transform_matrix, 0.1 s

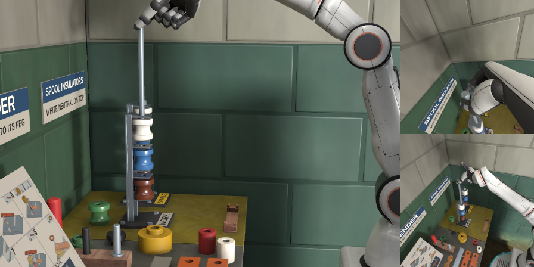R 729 -164 561, 73 5 -68, 7 -100 0, 9, tips 21 46 176, 22 88 177, 10 64 88, -15 61 79, -31 59 72. Base. Camera 311 1323 570, 17 -97 -20, -99 -17 0
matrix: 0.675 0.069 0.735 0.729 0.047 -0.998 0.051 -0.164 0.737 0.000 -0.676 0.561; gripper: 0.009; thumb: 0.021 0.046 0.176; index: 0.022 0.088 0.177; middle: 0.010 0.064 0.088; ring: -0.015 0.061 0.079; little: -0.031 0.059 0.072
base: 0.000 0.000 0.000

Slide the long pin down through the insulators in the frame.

matrix: 0.675 0.068 0.735 0.726 0.046 -0.998 0.050 -0.163 0.736 0.000 -0.677 0.544; gripper: 0.000; thumb: 0.024 0.064 0.171; index: 0.025 0.071 0.172; ring: -0.014 0.061 0.079; little: -0.030 0.059 0.072
